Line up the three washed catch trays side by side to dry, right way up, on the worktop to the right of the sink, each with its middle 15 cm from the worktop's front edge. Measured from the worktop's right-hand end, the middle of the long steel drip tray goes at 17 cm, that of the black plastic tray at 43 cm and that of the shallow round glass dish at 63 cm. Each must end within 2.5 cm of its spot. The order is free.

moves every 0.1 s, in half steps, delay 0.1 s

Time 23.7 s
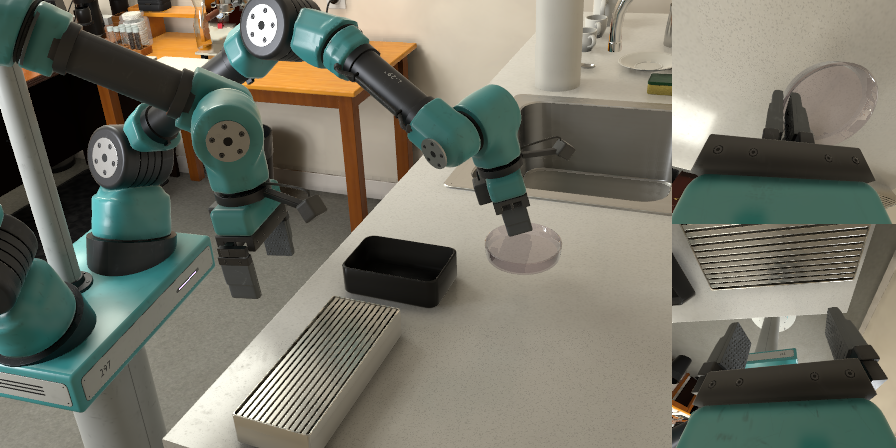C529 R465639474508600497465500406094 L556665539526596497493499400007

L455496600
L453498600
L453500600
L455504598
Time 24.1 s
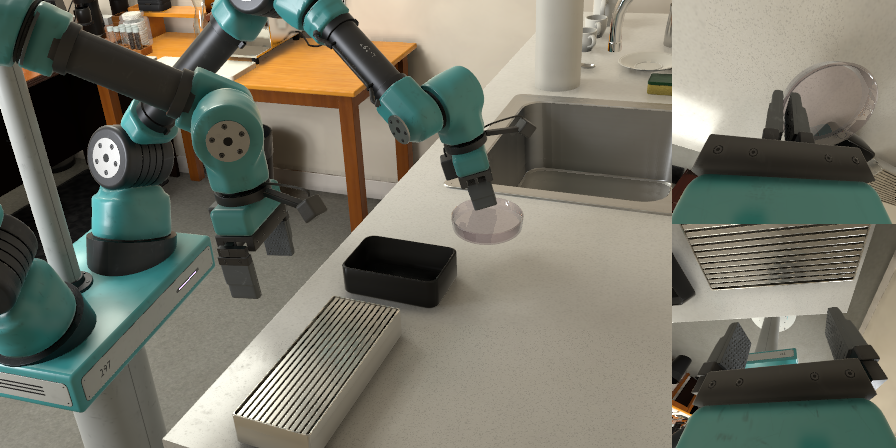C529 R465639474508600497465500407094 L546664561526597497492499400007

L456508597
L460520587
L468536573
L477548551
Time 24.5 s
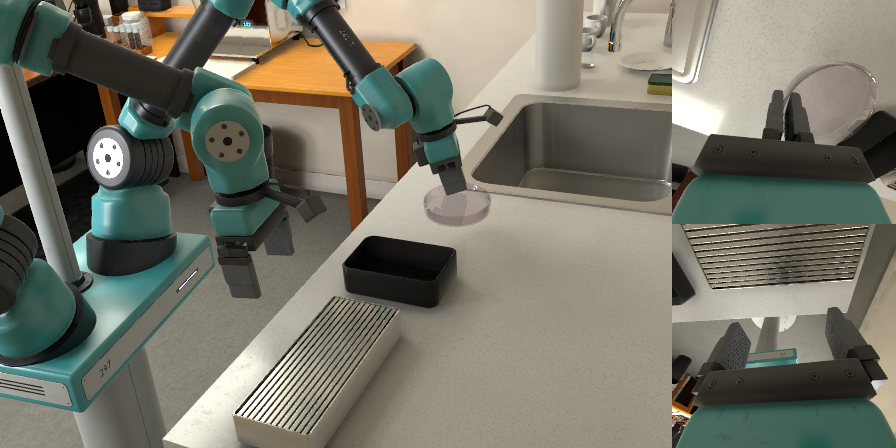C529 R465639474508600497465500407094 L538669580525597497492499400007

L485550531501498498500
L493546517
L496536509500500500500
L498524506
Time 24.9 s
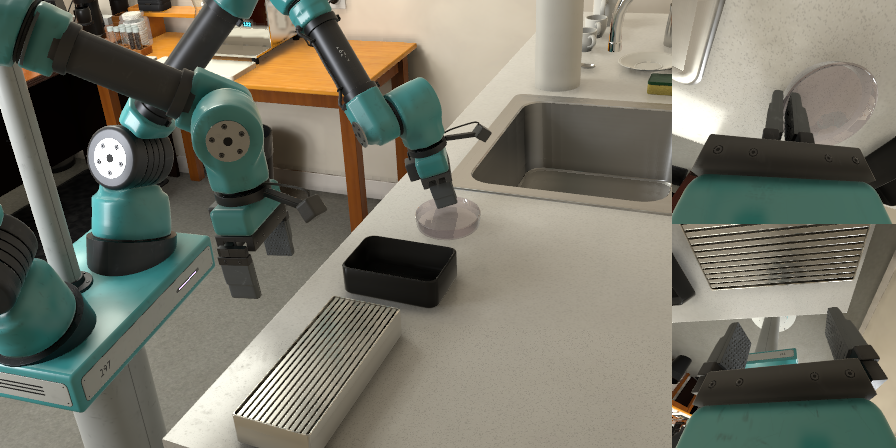C529 R465639474508600497465500407094 L536678584526596497493499400008

hold
hold
L500510500503500499521
hold
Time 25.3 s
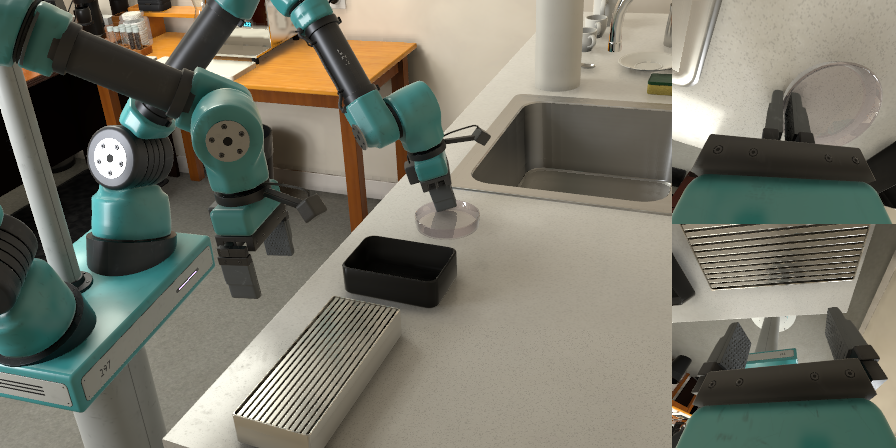C529 R465639474508600497465500407094 L535679585526596496493498400009

hold
L503508499502502501500
hold
L501506498
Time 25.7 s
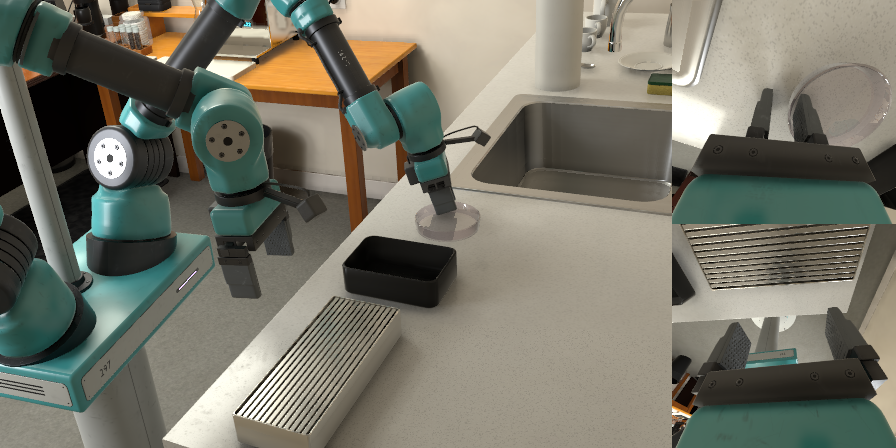C529 R465639474508600497465500407094 L535679585526597497493499400028

L500502500
L494480500
L487450501502500501540
L470424505502508505540
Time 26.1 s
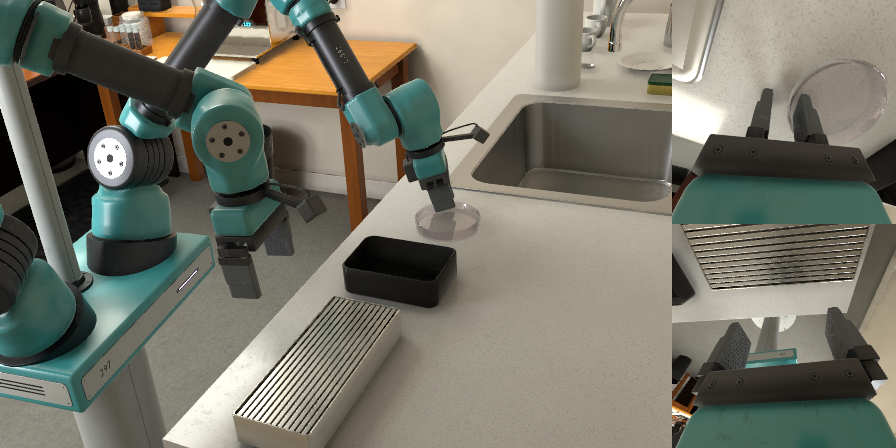C529 R465639474508600497464500407094 L534674585525597497493499400030

L454412512503516510540
L439410516502522512540
L431418521502524516540
L425428525502526516537
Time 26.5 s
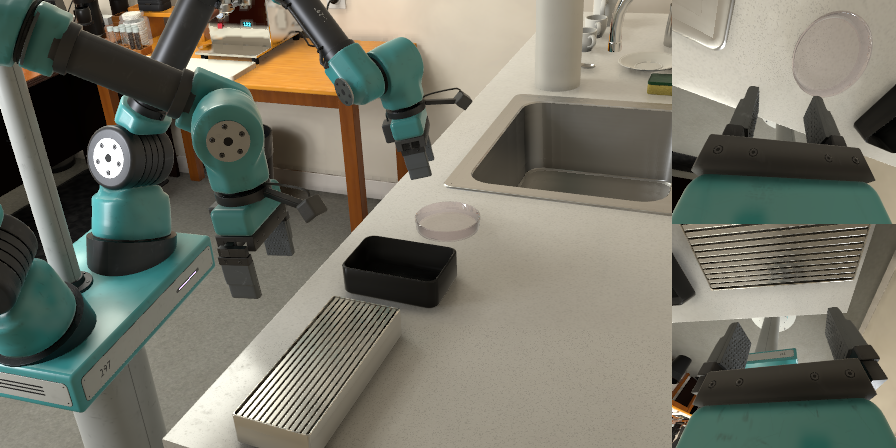C529 R465639474508600497465500406094 L522656589517598496478500402066

L427438524503524514500
L440450521502516512500
L457466515503510510500
L477482508502506505500
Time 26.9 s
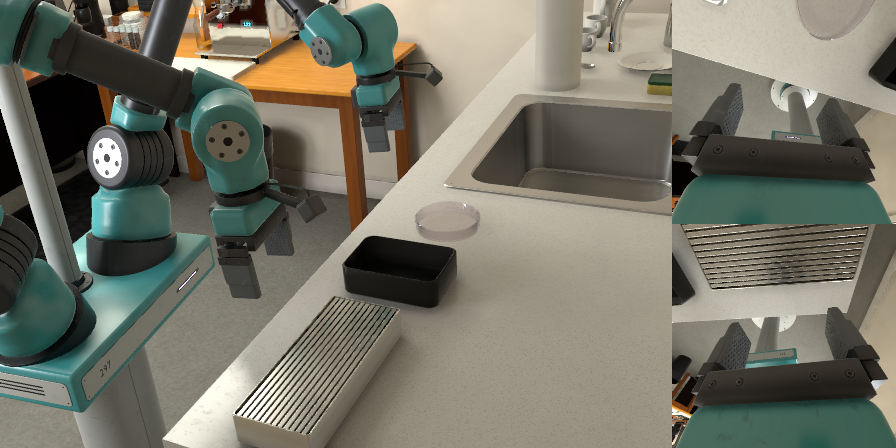C529 R465639474508600497465500407094 L510645593510599496467499406094

hold
hold
hold
hold
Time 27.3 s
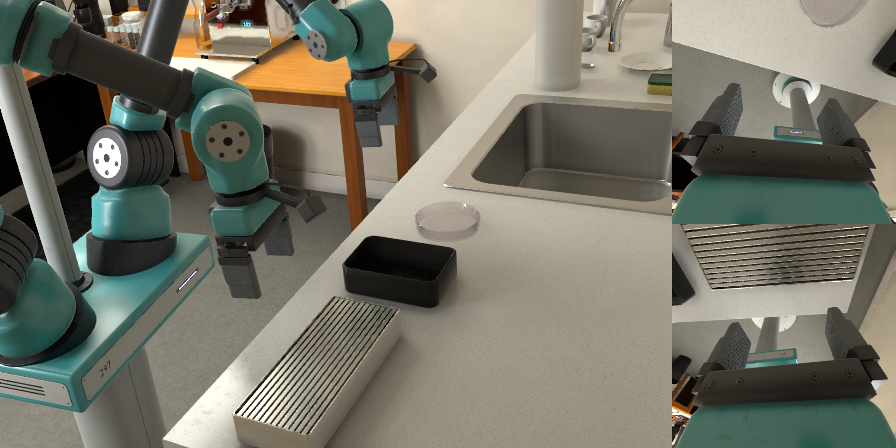C529 R465639474508600497465500407094 L508644594508600496465499406094

hold
hold
hold
hold
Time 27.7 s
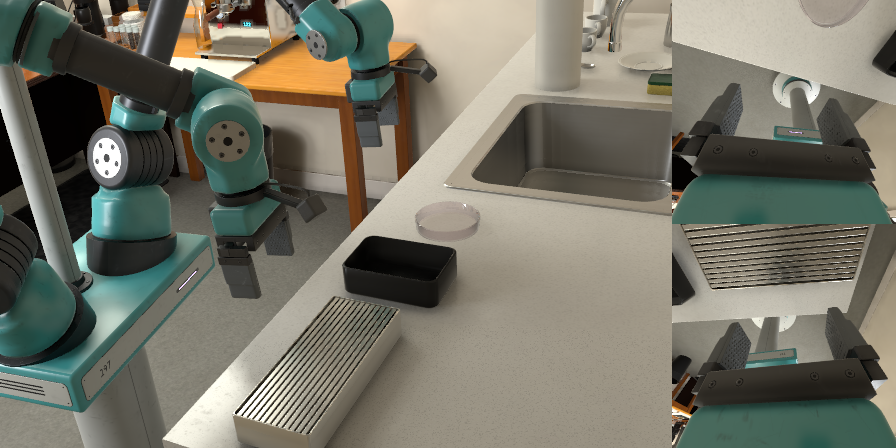C529 R465639474508600497465500407094 L508644594508600496465499406094

hold
hold
hold
hold
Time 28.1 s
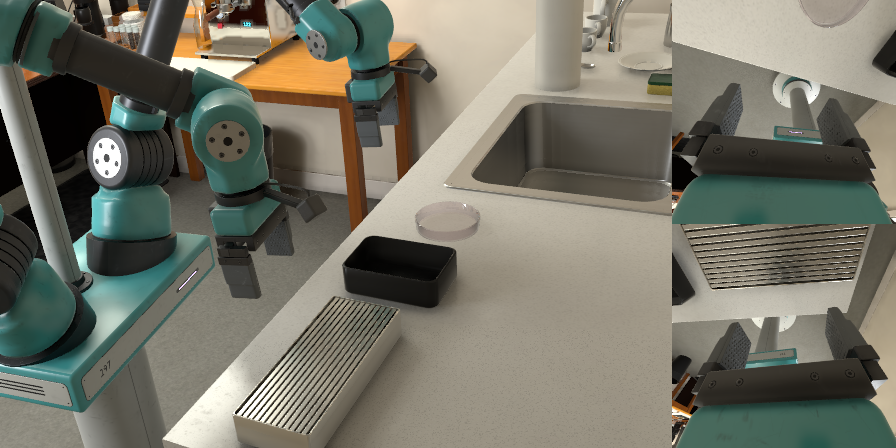C529 R465639474508600497465500407094 L508644594508600496465499406094

hold
hold
hold
hold
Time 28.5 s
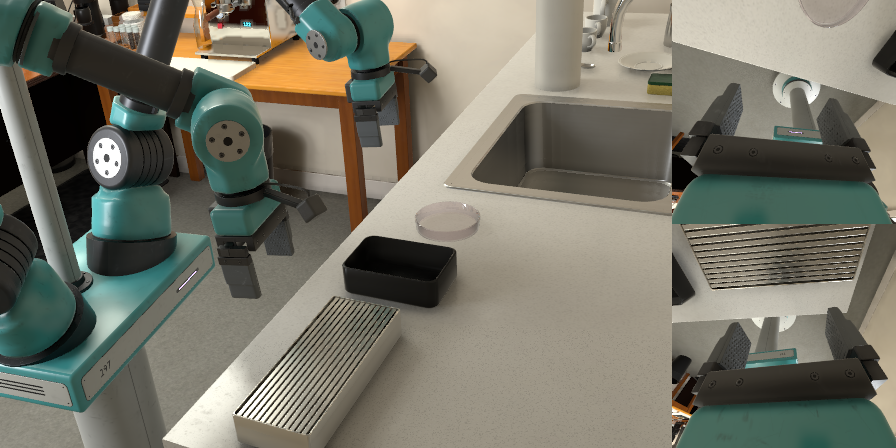C529 R465639474508600497465500407094 L508644594508600496465499406094

done
